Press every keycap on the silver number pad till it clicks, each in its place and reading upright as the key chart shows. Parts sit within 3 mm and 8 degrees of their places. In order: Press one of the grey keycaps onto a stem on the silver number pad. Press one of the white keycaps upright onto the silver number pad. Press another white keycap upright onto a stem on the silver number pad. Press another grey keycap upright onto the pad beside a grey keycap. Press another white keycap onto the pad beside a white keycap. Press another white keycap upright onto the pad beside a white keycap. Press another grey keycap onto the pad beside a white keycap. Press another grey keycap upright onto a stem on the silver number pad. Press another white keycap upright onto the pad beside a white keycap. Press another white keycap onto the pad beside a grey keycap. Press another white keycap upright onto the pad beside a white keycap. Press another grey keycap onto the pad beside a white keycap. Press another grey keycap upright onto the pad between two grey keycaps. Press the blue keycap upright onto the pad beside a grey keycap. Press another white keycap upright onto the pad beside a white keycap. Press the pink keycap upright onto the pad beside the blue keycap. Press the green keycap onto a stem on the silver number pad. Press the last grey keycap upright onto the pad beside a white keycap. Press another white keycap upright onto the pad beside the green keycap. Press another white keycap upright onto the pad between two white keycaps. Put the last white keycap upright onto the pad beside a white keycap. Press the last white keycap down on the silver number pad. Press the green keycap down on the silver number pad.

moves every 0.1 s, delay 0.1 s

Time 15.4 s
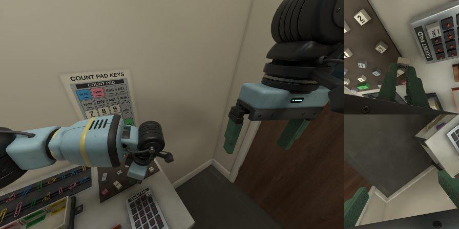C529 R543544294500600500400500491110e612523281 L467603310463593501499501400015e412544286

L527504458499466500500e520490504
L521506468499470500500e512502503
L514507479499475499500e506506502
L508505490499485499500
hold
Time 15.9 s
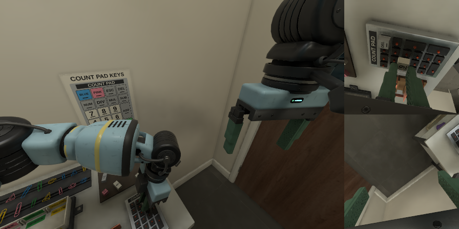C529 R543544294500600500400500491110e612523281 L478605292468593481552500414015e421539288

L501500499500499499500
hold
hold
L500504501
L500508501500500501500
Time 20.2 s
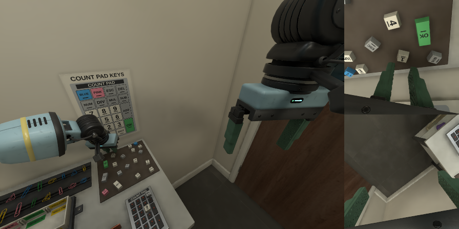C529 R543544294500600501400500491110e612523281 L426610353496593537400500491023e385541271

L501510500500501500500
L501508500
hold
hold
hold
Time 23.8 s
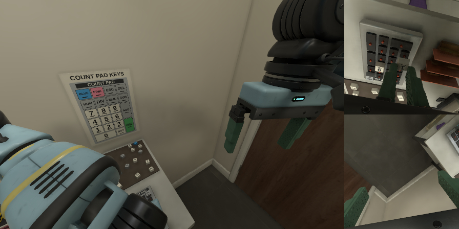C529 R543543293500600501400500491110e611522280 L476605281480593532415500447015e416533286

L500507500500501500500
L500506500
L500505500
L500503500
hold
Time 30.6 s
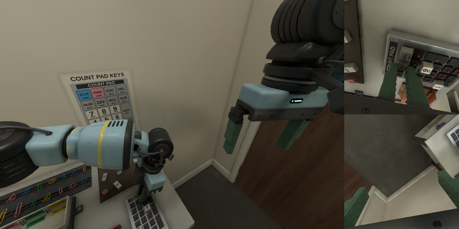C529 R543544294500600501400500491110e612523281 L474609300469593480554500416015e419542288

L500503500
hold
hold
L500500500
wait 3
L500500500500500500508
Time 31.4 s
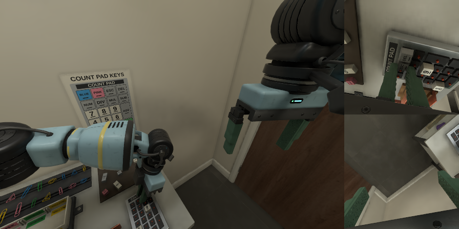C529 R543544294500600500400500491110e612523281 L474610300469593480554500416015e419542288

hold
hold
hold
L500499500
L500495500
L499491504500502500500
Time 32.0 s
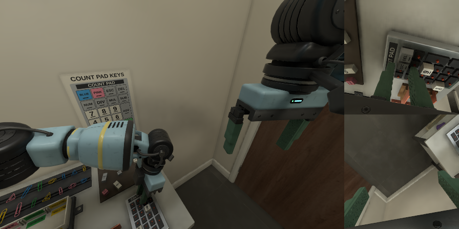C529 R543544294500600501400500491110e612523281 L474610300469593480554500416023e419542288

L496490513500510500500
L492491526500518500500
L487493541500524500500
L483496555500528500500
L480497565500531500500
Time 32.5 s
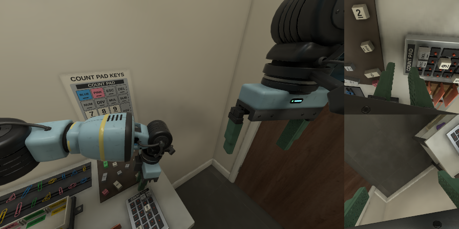C529 R543544294500600501400500491110e612523281 L470605311465593488532500405023e420540288

L479499571500534500500
L478501573501535500500
L479504571501534500500
L481506565501531500500
L485509554501528500500
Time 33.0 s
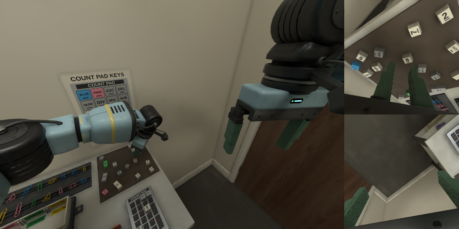C529 R543544294500600501400500491110e612523281 L460605349465593510472499404023e425542289

L490512539501524500500
L494512524501518500500
L498507511501509500500
L500502503501503500500
hold
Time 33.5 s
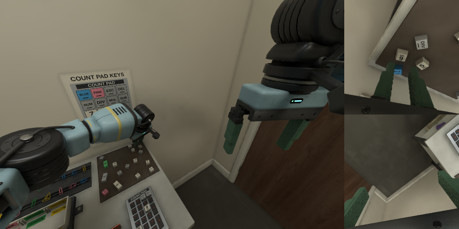C529 R543544294500600501400500491110e612523281 L455610367471593522439499421023e430547290

hold
L502505501501500500500
L503510501
L502511500
L500508500
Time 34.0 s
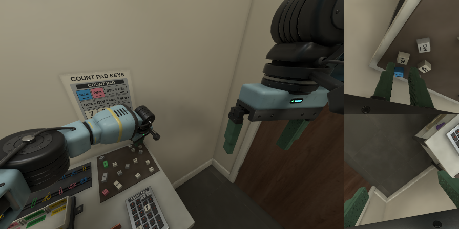C529 R543544294500600501400500491110e612523281 L455612367471593523438500421023e430548290

L500504500
hold
L500500500
hold
L499500500500501500489
hold
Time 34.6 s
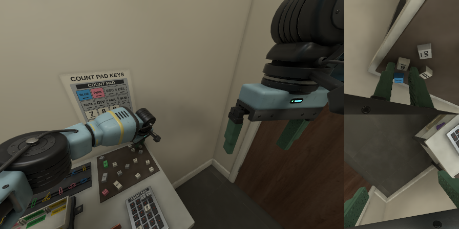C529 R543544294500600501400500491110e612523281 L455614367471593524438500421023e431549290

L500500500500500500500
hold
L501499500
L500494500
L500489499
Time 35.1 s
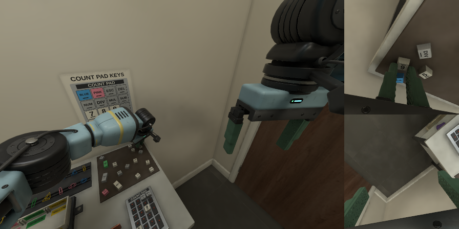C529 R543544294500600501400500491110e612523281 L455614367471593524438500422015e431549290

L502488494500502500500
L506488486500504500500
L509488475500504500500e478482496
L512489465499504500500
L516491454499505500500
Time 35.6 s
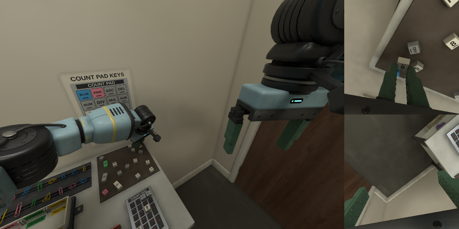C529 R543544294499600500400500491110e612523281 L458608361472592526434501425015e424543289

L520492446499506500500
L521494440499507500500
L522495437499507500500
L523496436499506500500
L524498436499506500500e499490498
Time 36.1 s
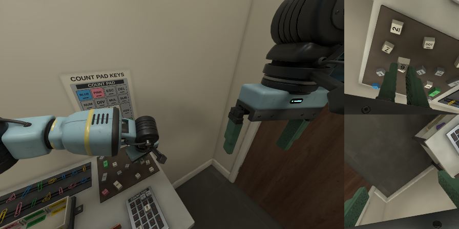C529 R543544294499600500400499491110e612523281 L468604332475592528426500433015e412535285

L523500439499507500500e505490500
L521501443499506500500
L518502450499505500500
L515504458499505500500
L511506470500505500500
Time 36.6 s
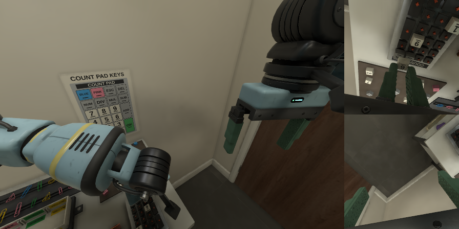C529 R543544294499600501400500491110e612523281 L478603300478593531419500442015e416532285

L507507481500504500500
L504505491
hold
hold
hold
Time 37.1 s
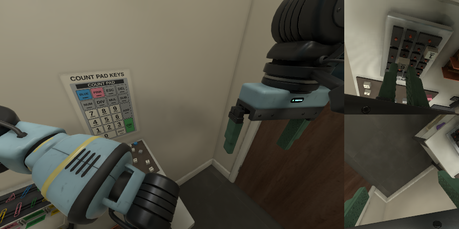C529 R543544293500600501400500491110e612523281 L482605291480592532415500447015e420533287

L500505500499500499500
L500509499
L499509499
L500506500
L500505500
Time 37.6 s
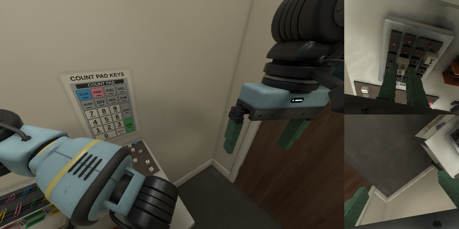C529 R543544293500600501400500491110e612523281 L482608290481593531416500447015e419535287

L500504500
L500503500
hold
hold
L500500500
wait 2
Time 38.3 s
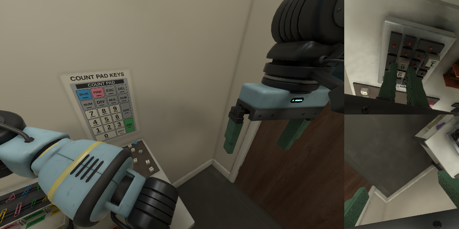C529 R543544293500600501400500491110e612523281 L482610290480593531415500447015e420536287

hold
L500500500500500500508
hold
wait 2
L500498500
L500495500
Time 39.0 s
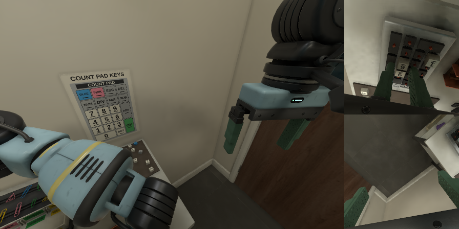C529 R543544294500600501400500491110e612523281 L482610290480593531415500447023e419536287

L499491505
L498489516500498500500
L496489532500496500500
L493493550500496500500
L492497562500495500500
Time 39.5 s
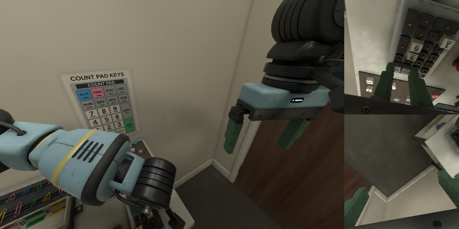C529 R543544294500600501400500491110e612523281 L480605301479593530417500444023e417534286

L491502565500495500500
L492508560500496500500
L493514546501496500500
L496515530501497500500e509507503
L499509514e507502502
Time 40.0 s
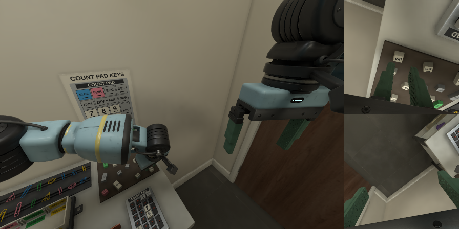C529 R543544293500600501400500491110e612523280 L476608330477593528423500437023e419538287

Le503501501
hold
hold
L500505499
L500510498501500501500
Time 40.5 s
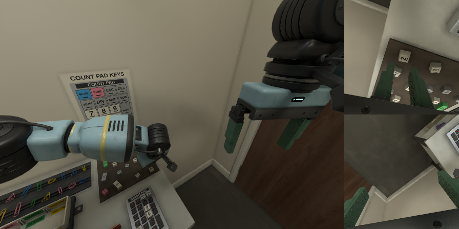C529 R543544293500600501400500491110e612523280 L477609332477593529423500436023e420539288

L500510499
L500507500
L500505500
hold
hold
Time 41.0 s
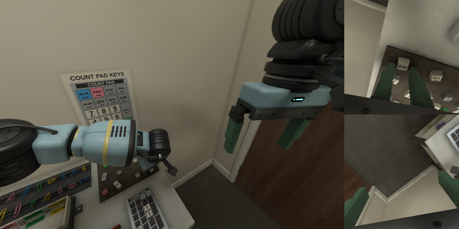C529 R543544293500600501400500491110e612523281 L477613332476593529423500436023e421541288

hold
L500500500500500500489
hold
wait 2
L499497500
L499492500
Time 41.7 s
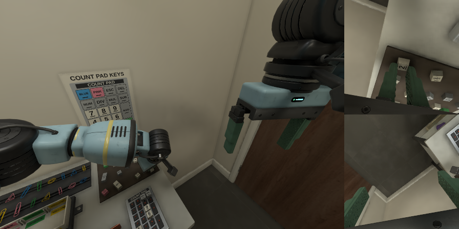C529 R543544293500600501400500491110e612523281 L477614332476593529423500436015e421541288

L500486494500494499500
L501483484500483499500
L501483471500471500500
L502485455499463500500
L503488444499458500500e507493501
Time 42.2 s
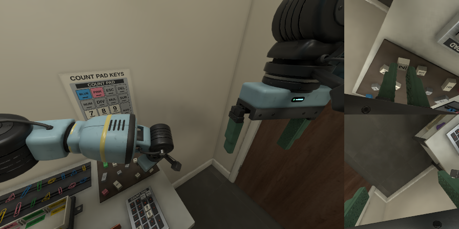C529 R543544293500600501400500491110e612523280 L477606325470593523441501420016e421537288

L504492438500455500500e510480498
L505496436500454500500e509471496
L505499438499455500500e503483497
L505503447498459500500e498497499
L504507462499465500500e496503500
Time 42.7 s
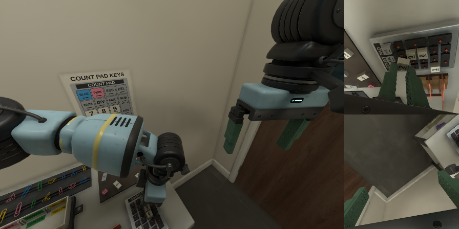C529 R543544294499600501400500491110e611523281 L478603293463593494518501402015e425529287

L502508476499475500500
L501505489499488500500
hold
hold
L501505500500500499500
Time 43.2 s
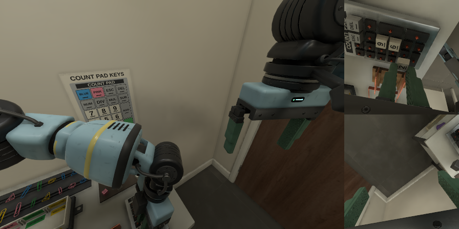C529 R543544293499600501400500491110e612523281 L479605281468593480553500415015e423530287

L501509500501499499500
L501509500
L501507501500500500500
L500505501
L500504500
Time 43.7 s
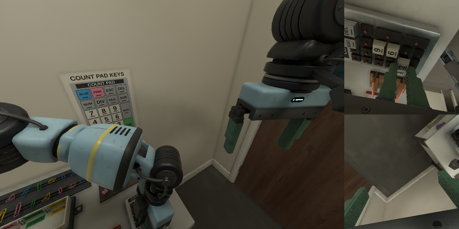C529 R543544293500600501400500491110e612523281 L480609281469593480554500416015e424532287

L500503500
hold
hold
L500500500
hold
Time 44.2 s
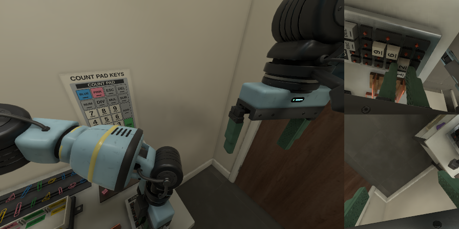C529 R543544293500600501400500491110e612523281 L480609281469593480554500416015e424533288

hold
hold
L500500500500500500515
L500500500500500500508
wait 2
L500499500
L500495500
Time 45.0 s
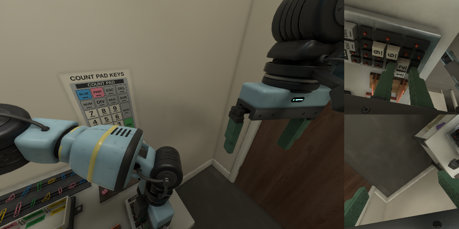C529 R543544293500600501400500491110e612523281 L480609281469593480554500416023e424533287

L498492502500496500500
L493491507500485500500
L487492515500475500500
L478493525500467500500
L471495534500460500500
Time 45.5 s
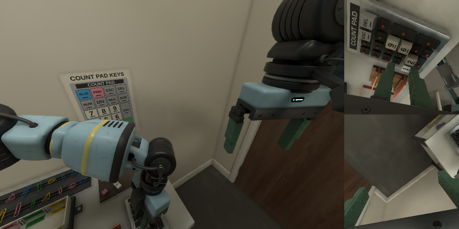C529 R543544293499600501400500491110e611523281 L477606285474593474570500428023e418531286

L465497542500456500500e464501487
L462499546500454500500
L462501547500453500500
L463504546500454500500
L466507543500457500500
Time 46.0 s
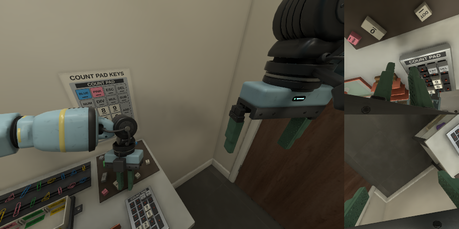C529 R543543293499600501400500491110e611522280 L459604307502593463600500503023e400533280

L472509536500462500500
L481512526500468500500
L489511516501477501500e493504496
L495506507501488501500e496499497
Le499498499
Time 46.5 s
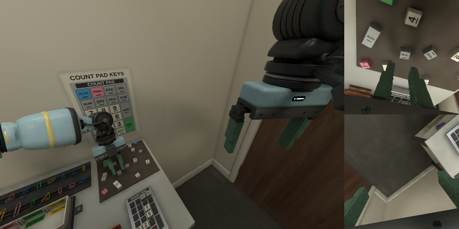C529 R543543293500600501400500491110e612523280 L446609325524593471577500564023e393539276

hold
hold
L501505500500501500500
L501510501
L501511501500501500500
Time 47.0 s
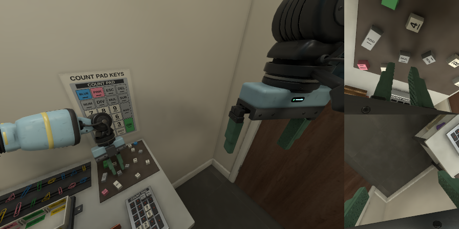C529 R543544293500600501400500491110e612523281 L445610325525593472575500566023e393539276

L500508500
hold
hold
hold
L500500500500500500489
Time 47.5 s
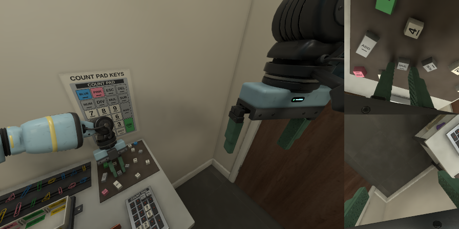C529 R543544293500600501400500491110e612523281 L446613325525593472575500566023e394540277

hold
hold
hold
L500497500
L500492500
L506486496
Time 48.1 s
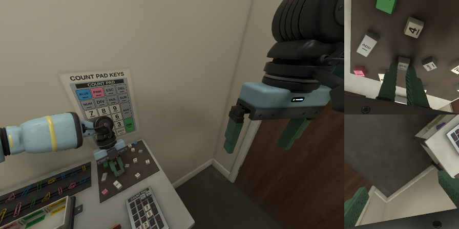C529 R543544293500600501400500491110e612523280 L446613325525593472576500566015e394540277

L515481487499502500500
L529479475499505500500
L543482462500506500500
L551488455500506500500e509483502
L553494453500506499500
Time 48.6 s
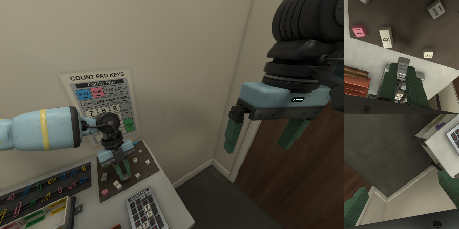C529 R543544293500600500400500491110e612523281 L460603312522593470580500560015e394534276

L546501458499506499500
L535507468499505499500
L522509481500503499500
L509505493
L501501499500500500500
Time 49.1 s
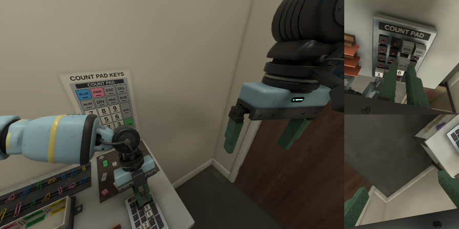C529 R543544293500600500400500491110e611523280 L479605295520593468585499553015e401531279

hold
hold
L500504501
L500508501
L499509501
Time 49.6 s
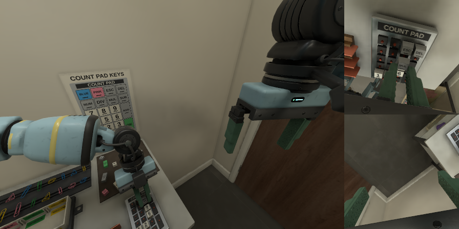C529 R543544293500600501400500491110e612523281 L479606295520593468585500553015e401531280

L499507501
L500505500
L501504500
L500503500500500501500
hold
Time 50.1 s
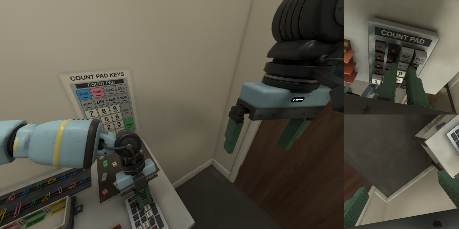C529 R543544293500600501400500491110e612523281 L479609295520593468585500553015e402533280

hold
L499501500500500500514
L499501500500500500508
hold
hold
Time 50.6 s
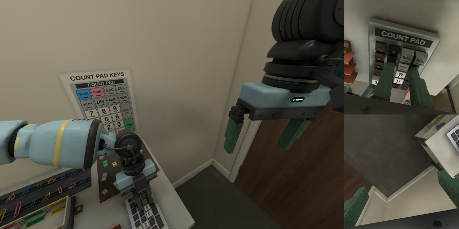C529 R543544293500600501400500491110e612523280 L479610295520593468584500554023e402533280

L501497500
L501492500
L497489504500495500500
L492490512500487500500
L484491523500479500500
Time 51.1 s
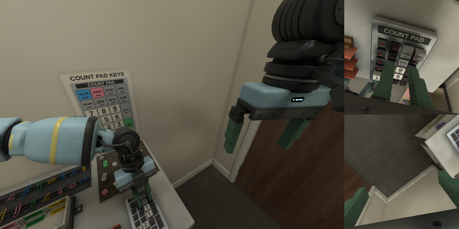C529 R543544293499600501400500491110e611523281 L478606297522593469581500558023e401532280

L476493535500473500500e483495489
L469496544500470500500e483497489
L466499550500468500500e486500491
L465503550500467500500
L466506548501468500500
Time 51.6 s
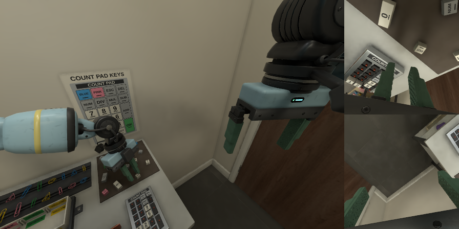C529 R543544293499600501400500491110e612523281 L463604319534593484540501592023e393530275

L472509540501471500500
L480513529500476500500
L488513516500484501500
L495507506501493501500
L499501502501498500500
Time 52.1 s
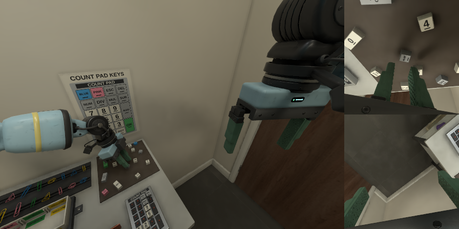C529 R543544293500600501400500491110e612523280 L452609335537593500498501600023e390534273

hold
hold
L501505500
L501510500
L501510500
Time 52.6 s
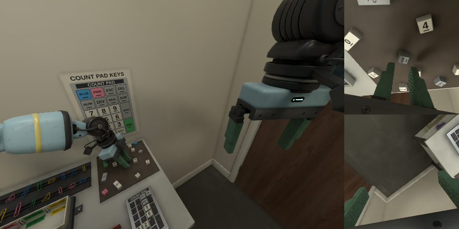C529 R543544293500600501400500491110e612523281 L452611335538593501497500600023e390534274

L500508500
hold
hold
hold
L500500500500500500489
hold
